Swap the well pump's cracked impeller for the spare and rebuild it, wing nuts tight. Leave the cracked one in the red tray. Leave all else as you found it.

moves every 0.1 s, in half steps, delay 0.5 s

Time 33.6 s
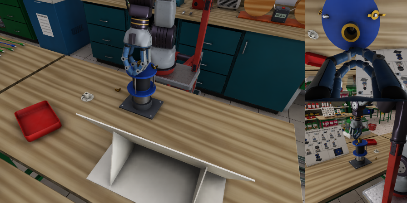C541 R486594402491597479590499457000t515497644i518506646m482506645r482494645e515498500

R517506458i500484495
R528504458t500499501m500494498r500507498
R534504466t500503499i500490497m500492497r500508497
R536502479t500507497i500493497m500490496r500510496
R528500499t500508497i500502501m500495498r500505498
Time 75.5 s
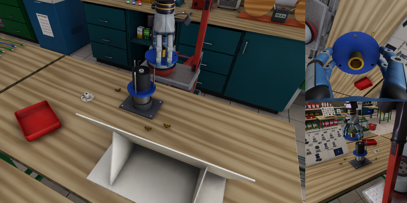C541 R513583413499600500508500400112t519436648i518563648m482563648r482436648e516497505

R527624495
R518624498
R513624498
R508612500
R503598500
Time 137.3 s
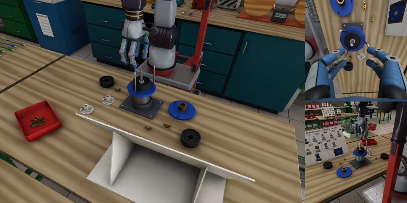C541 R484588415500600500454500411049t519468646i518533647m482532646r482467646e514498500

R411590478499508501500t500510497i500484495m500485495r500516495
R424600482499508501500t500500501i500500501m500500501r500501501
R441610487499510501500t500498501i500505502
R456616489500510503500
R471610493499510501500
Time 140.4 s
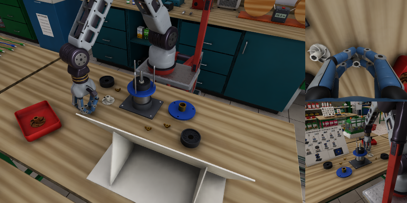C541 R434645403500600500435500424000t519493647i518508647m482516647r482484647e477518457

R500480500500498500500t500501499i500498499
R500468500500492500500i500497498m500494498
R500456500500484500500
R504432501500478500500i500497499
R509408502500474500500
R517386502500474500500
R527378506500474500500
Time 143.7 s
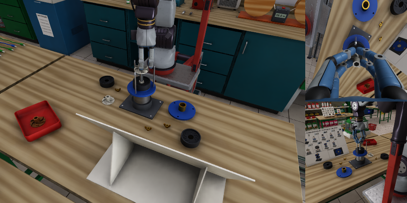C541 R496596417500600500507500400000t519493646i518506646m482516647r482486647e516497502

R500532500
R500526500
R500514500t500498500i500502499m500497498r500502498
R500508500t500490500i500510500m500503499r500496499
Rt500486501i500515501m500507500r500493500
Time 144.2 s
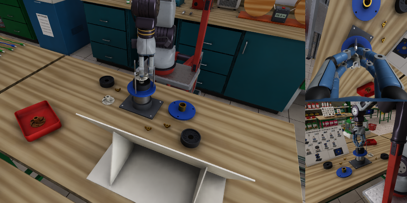C541 R496604417500600500507500400000t519493646i518506646m482516647r482486647e515498498

Rt500488501i500514501r500492500
Rm500507501r500493501
Rm500505501r500494501
R500498500m500505501
R500482500
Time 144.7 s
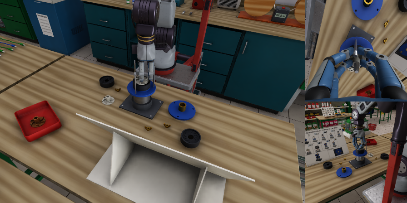C541 R496610417500600500507500400008t519487646i518511645m482516646r482484646e514498495

R500460500m500501500r500499500
R500434500m500498500r500502500
R500420497t500498500i500502501m500500499r500500499
R509416487500498500500t500494500i500505500m500504500r500496500
R523428472500496500500t500491500i500509500m500508500r500492500
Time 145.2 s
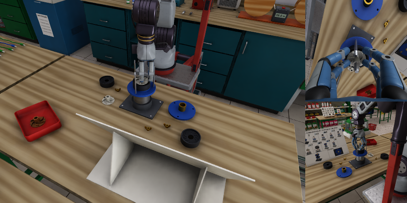C541 R496610417500600500507500400029t519478647i518523646m482524647r482476647e514498495

R547456448500492500500t500490500i500511500m500510500r500490500
R566486425500492500500t500489500i500511500m500511500r500489500
R578512412500492500500t500489500i500511500m500511500r500489500
R578528412500492500500t500489500i500512500m500512500r500488500
R577544413500490500500t500491500i500510500m500510500r500490500
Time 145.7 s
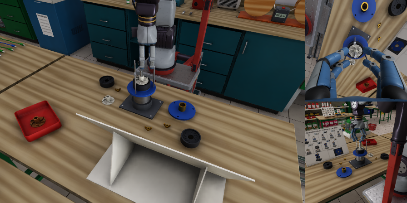C541 R497592416500600500508500400036t519474647i518526647m482526647r482474647e516497502

R576554418499490499500
R573564420499492499500
R568570424499492499500
R563580428499490499500
R557588435499490499500
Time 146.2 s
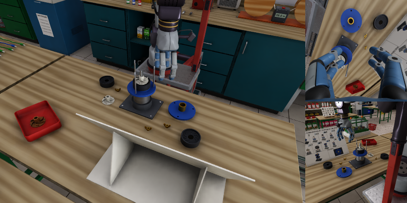C541 R515591396499600500515501401070t519457647i518543647m482543647r482457647e516499488

R549600444499492499500
R540604453499492499500
R530598468499492499500
R519588479499492499500
R508570491499492499500
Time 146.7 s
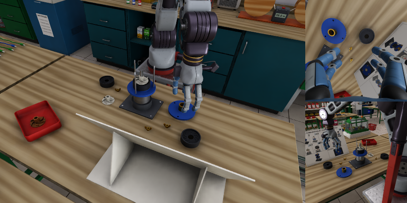C541 R531607378499600500522501403078t519453647i518547647m482547647r482453647e521506463

R504554496499492499500
R501528499
hold
hold
hold
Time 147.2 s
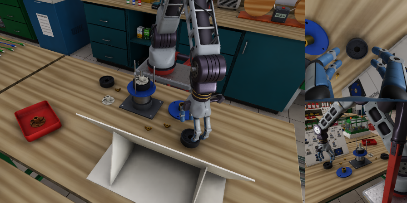C541 R541634367500600501530501405078t519453647i518547647m482547647r482453647e527517445

hold
R500514500
R500528500t500502500i500498500m500499500r500502500
R499534501t500505500i500495500m500495500r500505500
R499528501t500509500i500492500m500492500r500508500
R500520500t500510500i500490500m500489500r500510500
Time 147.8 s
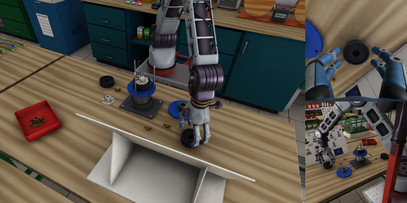C541 R541639367500600500533500406078t519453647i518547647m482547647r482453647e528519441

Rt499500500i500499500m500499500r500501500
Rt500506499i500489499m500490499r500510499
Rt500514497i500480496m500480496r500521496
R500502500t500519496i500474494m500474494r500527494
Rm500475495
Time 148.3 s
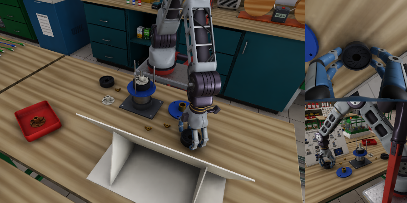C541 R541645367500600500533500406066t519460647i518541647m482542647r482459647e528522438

R500500500m500476495
R500492500t500516497r500525495
R500482500
R499470499500498500500
R497458500500494500500
R496438504500492500500
R492418509500492500500
R482398516500492500500
R473388527501492501500
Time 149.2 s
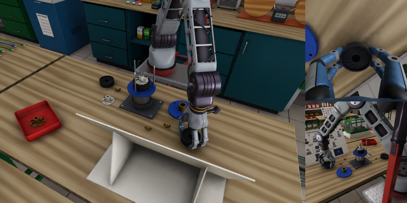C541 R541644367500600500533500406061t519462646i518538646m482539646r482461646e528521439

R463384537501492501500
R455392546501492501500
R443400556500492500500
R436410564500492500500
R431420569501492501500
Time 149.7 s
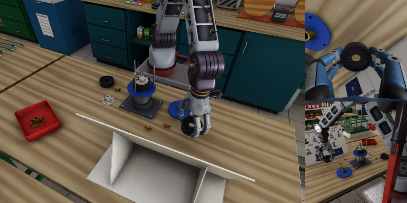C541 R539627369501600500539500408061t519462646i518538646m482538646r482461646e526514448

R427430574501492501500
R420442578501492501500
R416452583501492501500
R413466586503492500500
R412480587501492501500
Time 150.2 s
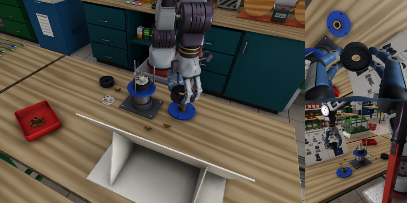C541 R528602380500600499545499410061t519462646i518538646m482538646r482461646e519503470

R417506581501492501500
R429530571501492501500
R457564544
R481582521501496501500
R494582503
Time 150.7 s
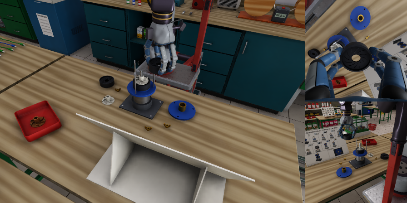C541 R506585402500600500552499414061t519462646i518538646m482538646r482461646e515498493

R499564501
R500546500
R500532500
R500518500
hold
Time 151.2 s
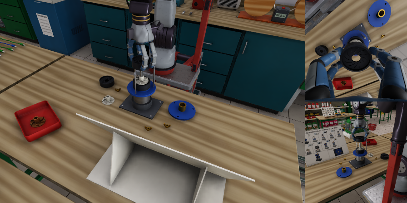C541 R492595416500600500556500417061t519462646i518538646m482538646r482461646e515498501

hold
hold
R500502500
R501508499
R501512499
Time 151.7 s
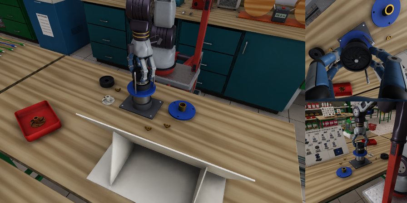C541 R491607417500600501557500418061t519462646i518538646m482538646r482461646e514498496

R500514500
R500514500
R500514500
R500510500
R500506500
hold
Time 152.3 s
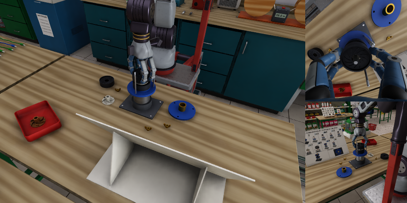C541 R492608416500600500557500418061t519462646i518538646m482538646r482461646e514498495

R501502499
R501502501
Rt499516497i501476495m501476495r501525495
R499502501i501476495m501476495r501525495
R497502500i501476495m501476495r501525495
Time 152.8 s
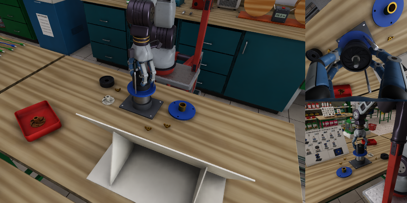C541 R492611416500600500557500418061t519462646i518538646m482538646r482461646e513498493

R499502499i501476495m501476495r501525495
Ri501476495m501476495r501525495
Ri501476495m501476495r501525495
R500502500i501476495m501476495r501525495
Ri501476495m501476495r501525495
Ri501476495m501476495r501525495
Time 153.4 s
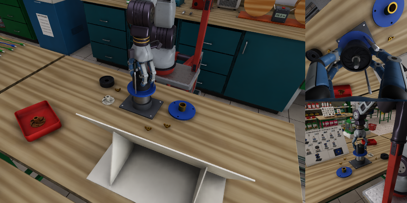C541 R492611417500600500557500418061t519462646i518538646m482538646r482461646e513498493

Rt499512498i501481497m501482497r501519497
Rt500504500i500494500m500494500r500507500
Rt500499500i500501500m500501500r500499500
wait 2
Rt500499500i500501500m500501500r500499500
R500498500t500498500i500501500m500502500
R500482500t500494500i500506500m500506500r500495500
R500460500t500493500i500508500m500507500r500493500
R500434500t499496500i500505500m500505500r500495500
R500416500t499503500i500497500m500497500r500503500
R494396500500496500500t500508500i500491500m500492500r500508500
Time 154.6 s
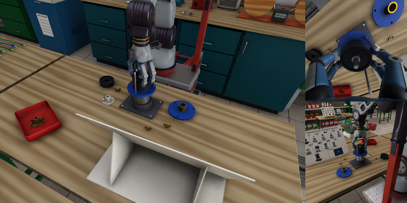C541 R491612416500600500557500418066t519459646i518541646m482541646r482458646e513498493

R485388502500490500500t500511500i500489500m500489500r500511500
R461396510500486500500t500511500i500488500m500488500r500512500
R436418517500484500500t500511500i500488500m500488500r500512500
R413460523500482500500t500511500i500488500m500488500r500512500
R403502525501482501500t500504500i500496500m500496500r500504500
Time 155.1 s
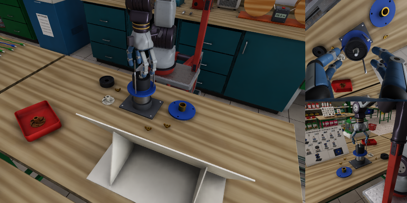C541 R491597416500600500557500418074t518455646i518545646m482545646r482455646e515498499

R405546524501482501500t500505499i500492499m500492499r500508499
R415576522501482501500t500501500i500499500m500499500r500501500
R431600518501482501500t500504500i500496500m500496500r500504500
R445610515501482501500t500503500i500495499m500495499r500505499
R459618509501482501500t500510497i500485495m500485495r500516495
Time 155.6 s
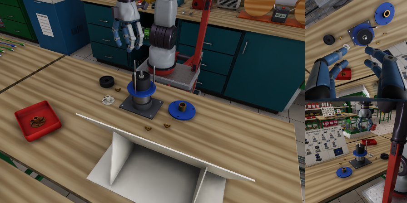C541 R477577420500600499568499426039t518473646i518528646m482528646r482472646e517497505

R469620507499482501500t500501501i500499501m500499501r500501501
R478622507499482501500t500503500i500496500m500496500r500504500
R483620506499482501500t500496502i500507503m500507503r500493503
R492610503501482501500
R497594503500484500500
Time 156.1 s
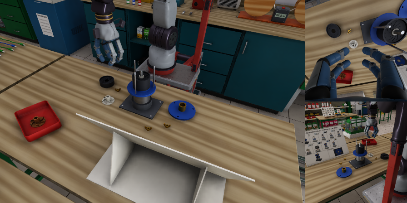C541 R458599425501600500578500438028t518477646i518522646m482522646r482478646e510498496

R499572501499484501500i500502500m500502500r500498500
R499552501499486501500
R500528500
hold
hold
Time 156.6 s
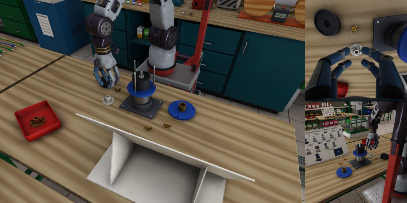C541 R453626426500600500587500450026t518478647i518521646m482521646r482479647e498502482

hold
R500514500
R500526500t500502500i500499500m500499500r500502500
R501532499t500506500i500495500m500495500r500505500
R500526500
R500518500t500506500i500495500m500495500r500505500
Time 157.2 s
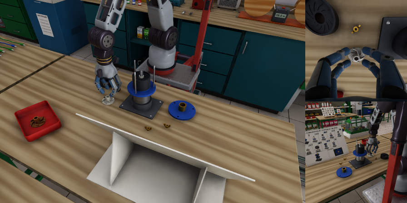C541 R453638426500600500591500458029t518478647i518522646m482523646r482478647e492505475

Rt500506500i500495500m500495500r500505500
R500502500t500506500i500495500m500495500r500505500
Rt500506500i500495500m500495500r500505500
Rt500506500i500495500m500500499r500500499
Rt500506500i500495500m500500499
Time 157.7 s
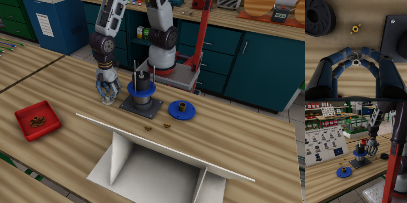C541 R453644426500600500591500458021t518482647i518519647m482519646r482481647e489506472

Ri500495500
Ri500495500
Ri500495500m500500501r500500501
Rt500505498i500494498m500495499r500505499
Ri500494496m500494498r500506498
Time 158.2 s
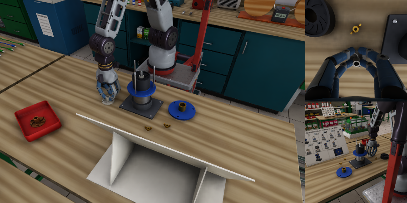C541 R453644426500600500591500458006t518491647i518513647m482516647r482485647e489507471

R500498500i500496497m500496498r500504498
R500492500t500504498
R500482500
R500470500500510500500m500496499
R501458499500522500500
R501436499500532500500t500503498i500496498
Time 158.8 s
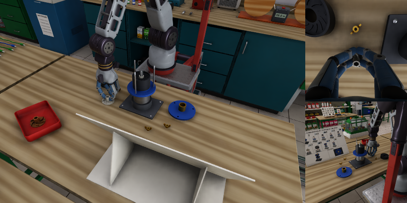C541 R453645426500600500591500458000t518495647i518508647m482515647r482485646e489507471

R501414499500534500500
R506392500500536500500t500502499
R510380498500536500500r500504499
R517372496500536500500
R522372493501536499500
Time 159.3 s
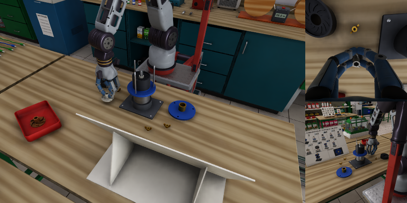C541 R453640426500600500589500454000t518496647i518508646m482515646r482485646e492505475

R532374492501536499500
R542380490501536499500
R565392486500536500500
R583412481500536500500
R604450476499536499500
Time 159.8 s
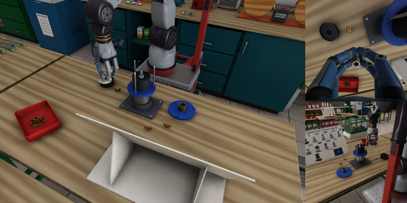C541 R455615426499600499570500429000t518496646i518508646m482515646r482485646e505499490

R614490474500536497500
R612528475500534497500
R598552479500534497500
R566560484500528497500
R535556491499520499500
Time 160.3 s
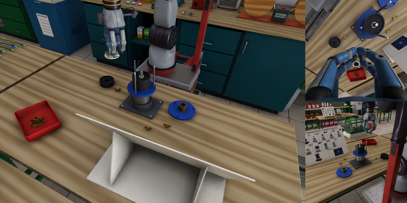C541 R469582423499600500541500409000t518496646i518508646m482515646r482485646e515497503

R514546497
R506536500
R501520499501500499500
R500508500
hold
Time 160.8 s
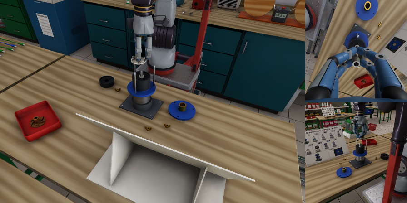C541 R494588417500600500512500401000t518496646i518508646m482515646r482485646e516497505

hold
R500504500
R500508500
R500514500
R500518500
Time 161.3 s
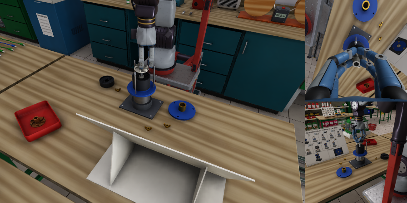C541 R496595417500600500508500400000t518496646i518508646m482515646r482485646e516497502

R500522500
R500524500
R500524500
R500520500t500502499i500497499
R500514500t500497499i500501499m500499499r500501499
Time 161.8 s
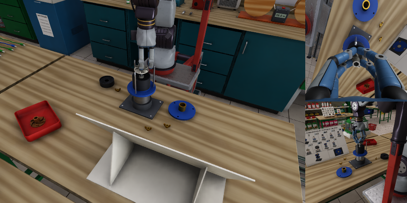C541 R496597417500600500508500400000t518496646i518508646m482515646r482485646e516497502

R500508500t500487500i500509500m500504500r500496500
Rt500482500i500514500m500507500r500493500
Ri500513501m500507501r500493501
Rm500507501r500494501
Rm500505501r500495501
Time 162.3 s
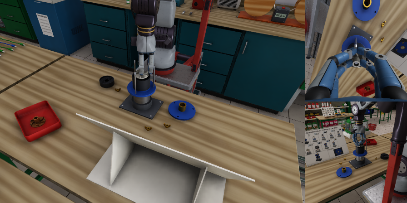C541 R496603417500600500508500400000t518496646i518509646m482515646r482485646e515498499

R500498500m500504501
R500482500i500499500m500504501
R500460500t500498500i500502500m500504500r500496500
R496438504500502500500t500494501i500506500m500505500r500495500
R485430511500504500500t500491501i500510500m500507500r500493500
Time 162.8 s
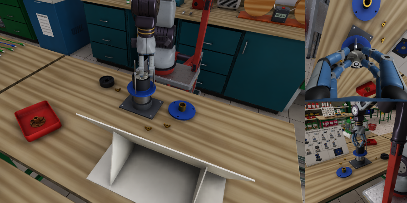C541 R496604417500600500508500400029t518477646i518522646m482521646r482479646e515498499

R456442533500506500500t500490500i500511500m500509500r500491500
R424464556500508500500t500489500i500511500m500511500r500489500
R405488571500508500500t500489500i500511500m500511500r500488500
R400508574501508501500t500489500i500512500m500512500r500488500
R398526575501508501500t500492500i500509500
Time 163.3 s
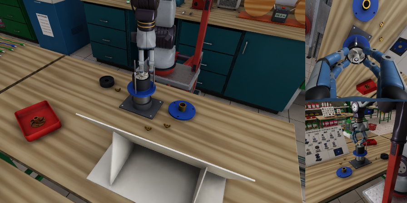C541 R496596417500600500507500400034t518475646i518525647m482527647r482473647e516497502

R401540575501510501500
R407556569501510501500
R414570564501508501500r500499500
R422586558501508501500
R433598552503508503500
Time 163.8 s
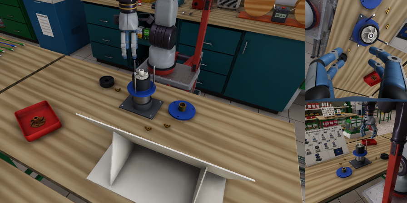C541 R480588429501600499502499400064t518459647i518540647m482540647r482460647e519498510

R445612542503508503500
R457616532500510503500
R473612521500510503500
R484600512500508503500
R493580505501508501500
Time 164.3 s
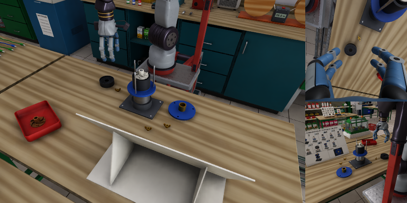C541 R456601446501600499494499400077t518453647i518546647m482546647r482454647e516497504

R497558503500508500500
R500530500
R501512501
hold
hold
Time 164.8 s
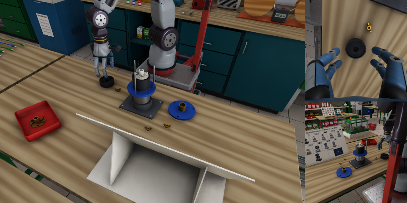C541 R444631455500600500485500401077t518453647i518546647m482546647r482454647e498500492

R500514500
R500528500t500502500i500498500m500499500r500501500
R500534500t500505500i500495500m500495500r500505500
R500528500t500508500i500492500m500492500r500508500
R500518500t500510500i500490500m500490500r500511500
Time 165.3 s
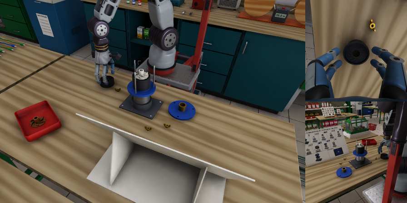C541 R444639456500600500482500402077t518453647i518546647m482546647r482454647e492502488

R500508500t500501500i500497500m500498500r500502500
R500502500t500506499i500490499m500490499r500510499
Rt500513497i500480496m500480496r500519496
R500502500t500518496i500474494m500474494r500526494
hold
